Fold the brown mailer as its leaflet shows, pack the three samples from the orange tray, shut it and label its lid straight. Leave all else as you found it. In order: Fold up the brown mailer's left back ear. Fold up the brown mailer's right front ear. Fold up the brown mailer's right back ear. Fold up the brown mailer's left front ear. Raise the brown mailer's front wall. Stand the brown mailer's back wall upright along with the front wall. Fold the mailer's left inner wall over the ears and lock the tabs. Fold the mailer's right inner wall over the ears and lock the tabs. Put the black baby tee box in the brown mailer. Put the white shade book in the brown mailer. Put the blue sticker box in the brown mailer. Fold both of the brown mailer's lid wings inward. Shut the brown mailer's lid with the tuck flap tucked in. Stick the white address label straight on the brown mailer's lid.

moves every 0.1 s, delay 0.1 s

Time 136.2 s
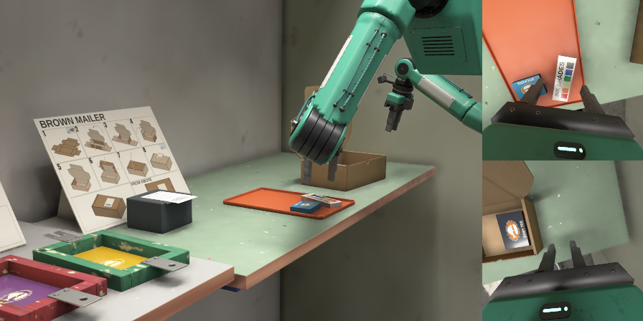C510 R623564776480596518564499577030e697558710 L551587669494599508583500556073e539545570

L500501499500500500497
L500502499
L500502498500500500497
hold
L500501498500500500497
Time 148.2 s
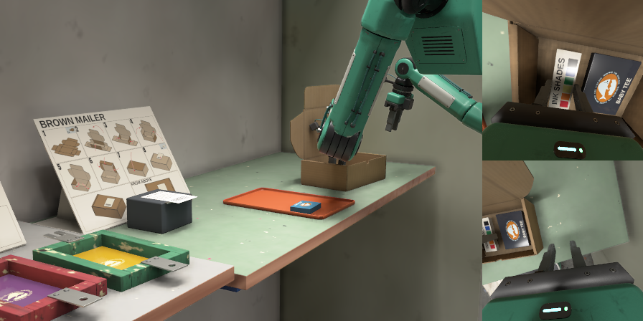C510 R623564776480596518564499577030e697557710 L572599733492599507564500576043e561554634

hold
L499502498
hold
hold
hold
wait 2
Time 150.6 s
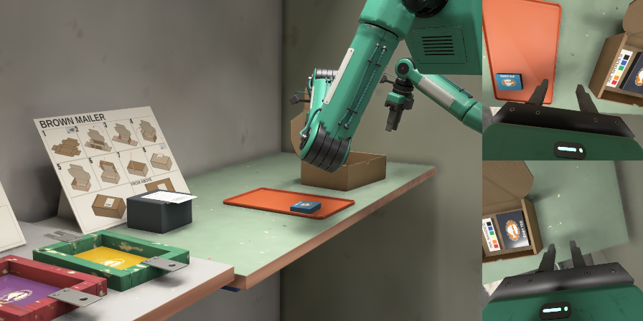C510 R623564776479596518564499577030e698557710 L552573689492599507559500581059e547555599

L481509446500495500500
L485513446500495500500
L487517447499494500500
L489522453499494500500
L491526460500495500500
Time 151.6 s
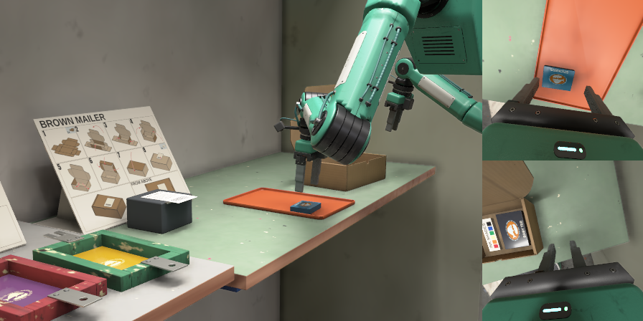C510 R623564776480596518564499577030e698557710 L541588652491599505548500588093e549542552

hold
L500508496500500500497e496506513
L500516494
L500523492500500500497
L500525491
L501523493
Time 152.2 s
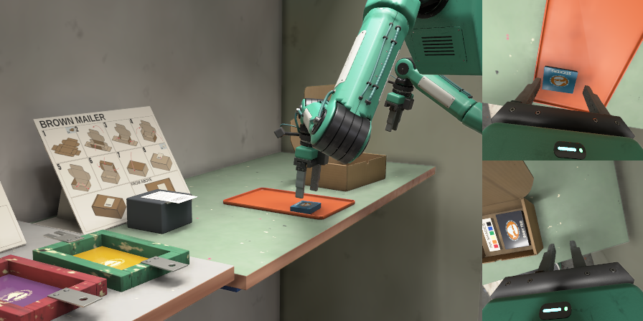C510 R623564776480596518564499577030e697557710 L541593650491599505548500588087e549541551

L500518497
L500512498
L500508499500500500497
L499505497
L499502497500500500497
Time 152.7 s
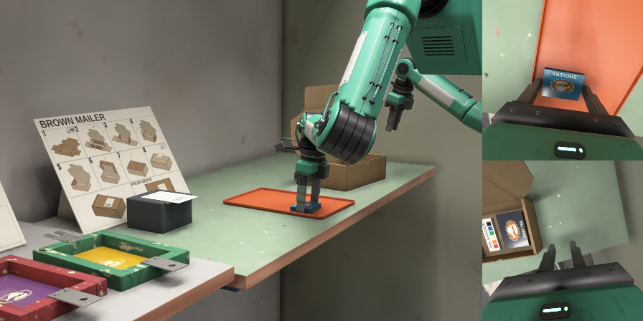C510 R623564776480596518564499577030e697557710 L541601649491599505548500588084e551541550

L499501497
L500501498500500499497
L500502498
L499502498500500500497
hold
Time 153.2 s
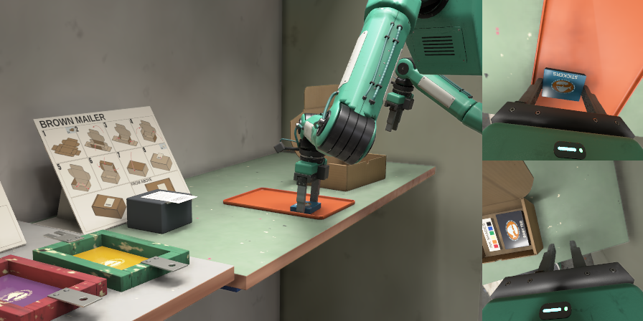C510 R623564776480596518564499577030e697557710 L541601648491600505548500588078e551541550

L500500498500500500497
L500495498
L500487499
L500476501
L501467505500501500500
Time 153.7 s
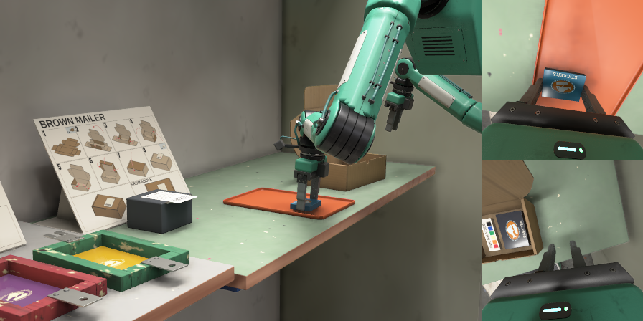C510 R623564776480596518564499577030e697557710 L541597649491600505548500588077e549541550

L503463516500502500500
L506464528500504500500
L509470539501505500500
L511478546501506500500
L513484550500507500500
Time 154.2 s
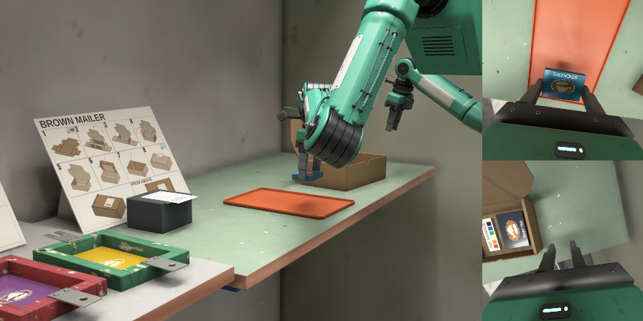C510 R623564776480596518564499577030e697557710 L544580660491599505552500585077e546546563

L513488551500508500500
L513492552500507500500
L514497552501505500500
L514502552501503500500
L514506552501502500500
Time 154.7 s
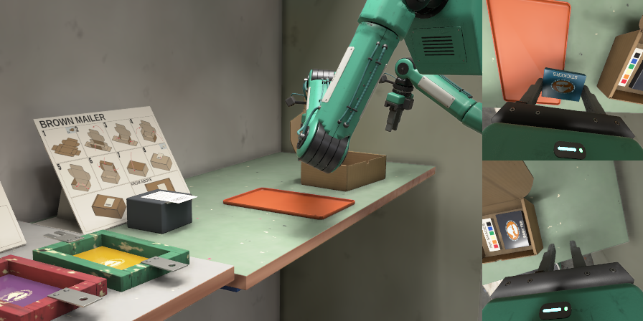C510 R623564776480596518564499577030e697557710 L551574688492599506562500578077e545554595

L516507552501502500500
L518506551e511495564
L523504548501501500500
L529502545
L534501542
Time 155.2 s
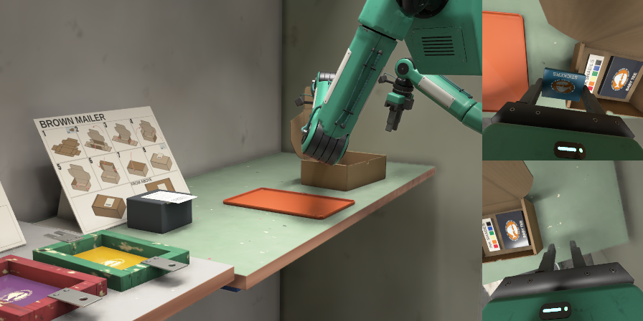C510 R623564776480596518564499577030e698558710 L560577717492599507564500576077e551554623

L536501542
L536501541
L536501541
L532508537
L527518531e522481540
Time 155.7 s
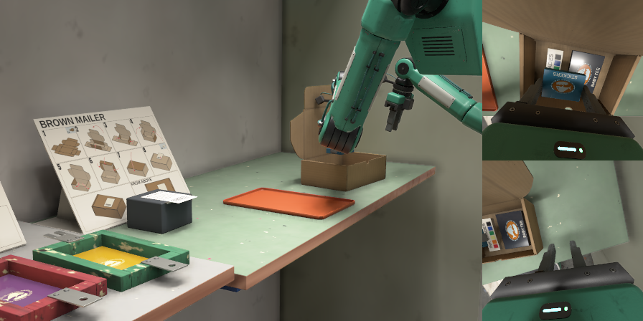C510 R623564776480596518564499577030e697558710 L579577740492599507565500576077e564550646

L517531520
L507537510
L501535502
L500526499
L500516498
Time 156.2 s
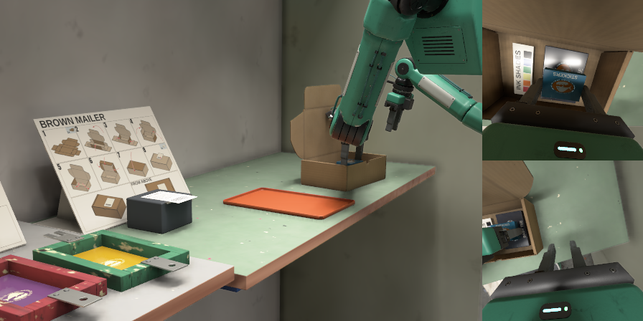C510 R623564776480596518564499577030e697557710 L587592751492599507565500576077e571547653

L500509498500500500513
L499504498
hold
hold
hold
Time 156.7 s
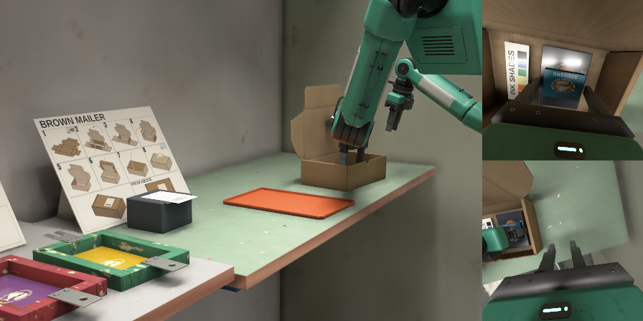C510 R623564776479596518564499577030e697557710 L588596751492599507565500576090e572547653

hold
R499499498500498500496 L500492498
R497498498500495500500 L500483497
R494496499500490500500 L500469495
R492494499500486500500 L500460490500501500460
R491492499500484500500 L497459482501503500460
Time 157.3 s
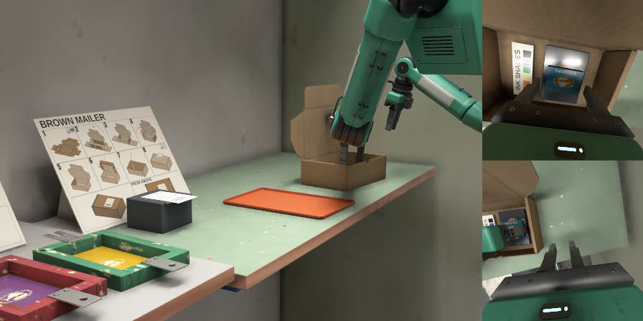C510 R622563776478596516558499582026e698557712 L588589750492599507565500576090e571547653

R489492498499482500500 L492466474503506500460e485499496
R488491498499481500500e499488527 L485475471505510500468e477502488
R488490499500481500500e508482535 L479484470506514500500
R488491499500481500500e515476541 L476489471507517500500
R489491499500481500500e516472542 L475490472508518501500
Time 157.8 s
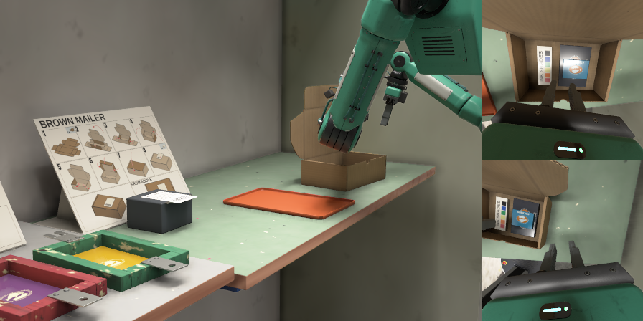C510 R617558776475596508528500596026e699552723 L582572738494599515575495566026e561550642

R489491499499481500500e513470540 L475490472508517501500
R489491499499481500500e509470537 L475491472508517500500
R489491499500481500500e501477529 L474490472508518500500
R489491499500481500500e494483522 L474491472508518500500
R488491500499481500500e493480524 L474490472508517500500
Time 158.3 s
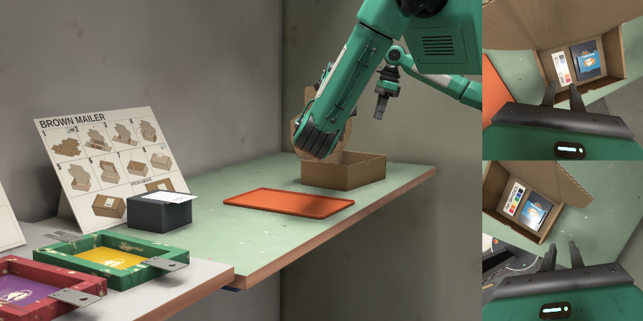C510 R611554776474597498493500600026e705539741 L569566724500595531592488536026e543550621

R488491502499481500500e492478525 L475490472508517500500
R486491506499481500500e486481522 L475491472508517500500
R485491509500481500500e479484518 L474491474508517500500
R483491511500481500500e478482519 L475491477508517500500
R482491512499481500500e480475523 L477491483509518500500
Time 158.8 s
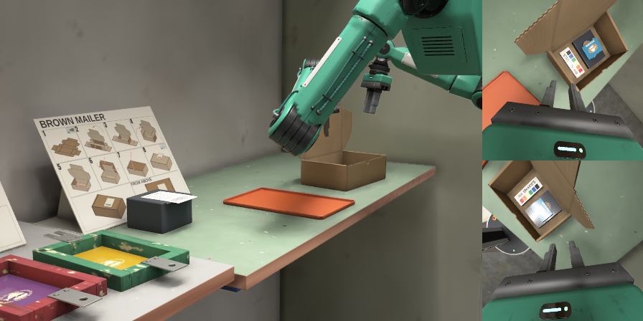C510 R605549779477597489459501591026e700530751 L556560710511590543599486503026e528543598

R482491513499482500500e478475522 L480492494509518500500
R482492514500482501500 L481492503508517500500
R480496514500483501500 L482492509508517500500
R480498514500485500500 L482492511508517500500
R484499510500489500500 L483493512508517500500
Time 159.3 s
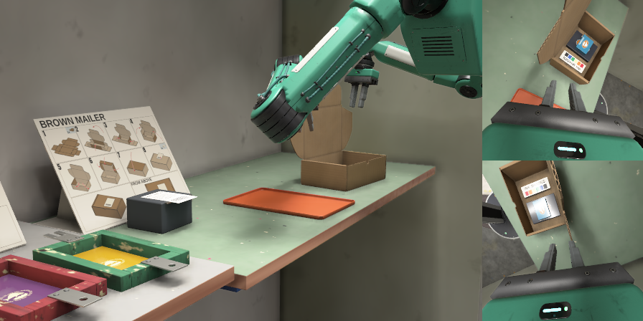C510 R595545787482596481430501572026e688520760 L545555709526583550594489469026e519535588

R489500506500493500500 L482493512509517501500
R495501502 L481495514509516501500
L480497515508515500500
L484499513505511500500
L489501509504507500500
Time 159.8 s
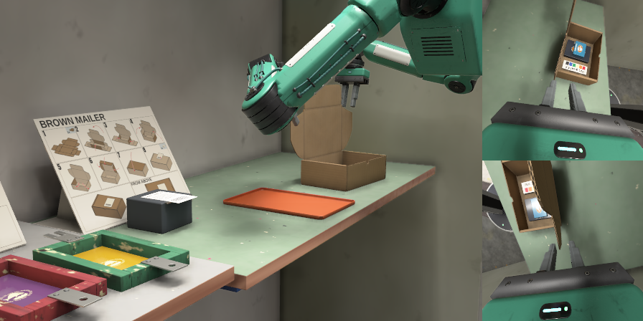C510 R590545791485596478423502563026e681517761 L535552717541576551580496441026e514531594

L494501504
L498501500501501500500
hold
hold
L499501498
hold
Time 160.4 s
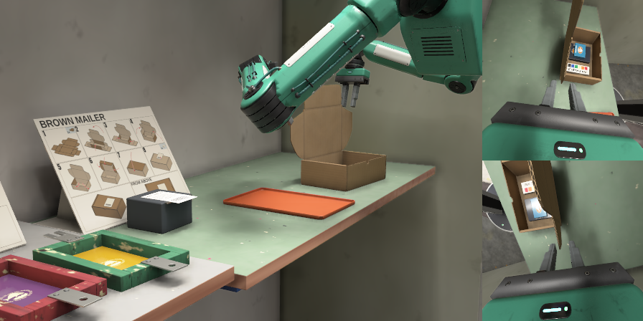C510 R590545791485596479423502563026e681517761 L532552720545574550576498435026e514531597

L499502498
L499502497
hold
L499501498
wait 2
R503504496501500500500 L505508503500500501500
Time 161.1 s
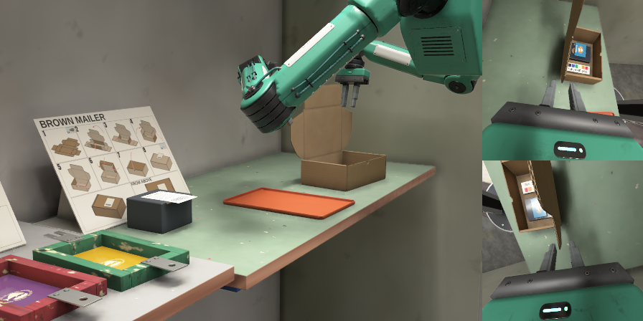C510 R590545791485596479423502563026e681517761 L532552720545574550576498435026e514531597

R505510493501500500494 L510515508500500502494
R503517493501500500500 L513519511
R499521493501500500484 L512519510500500500490
R497519494 L508516507
R497512495 L504510504
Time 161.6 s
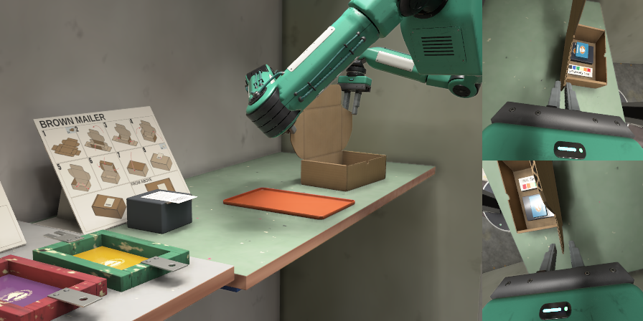C510 R591552789485597480423501564020e684520760 L537560725544575550576499435010e517534601

L502505501
hold
hold
R500500499500500500490 L499501498500500500490
L499501498
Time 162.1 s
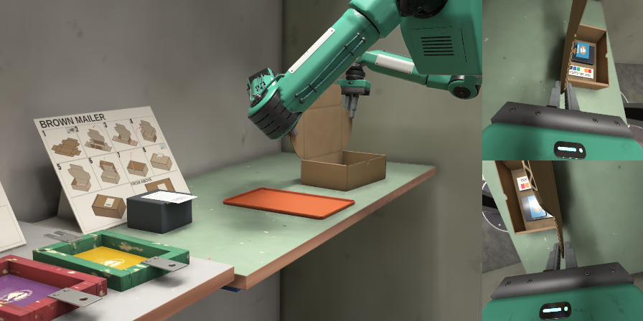C510 R590554788485597480423501563002e684521759 L538562726544575550576499435010e518535603

hold
hold
hold
hold
hold
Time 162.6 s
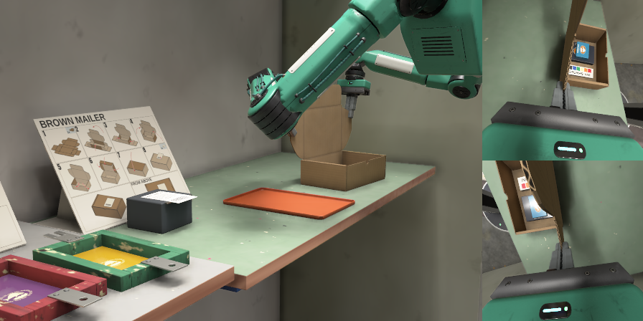C510 R590554788485597480423501563002e683521759 L538562726544575550576499435002e518535603

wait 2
R501500497500504500507 L501501497500496500507
R503500496500509500500 L503501496500491500500
R505500494501513501500 L505501494500487500500
R505500492501517501500 L507501494500484500500
R505500491500519500500 L508501494500481500500
